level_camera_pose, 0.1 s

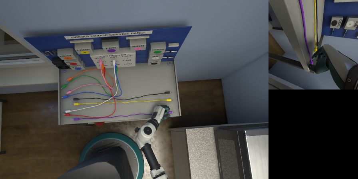R 193 1258 90, 78 62 6, -7 0 100, 10, tips 15 29 125, 15 65 125, 6 44 74, -10 40 66, -22 39 59. Base. Camera 1270, 0 98 18, 100 0 0
R548814273578562506493500600010t500500500i500500500m500500500r500500500l500500500 B500500500

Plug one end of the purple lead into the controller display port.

R548815273578562506492500600010l500500499
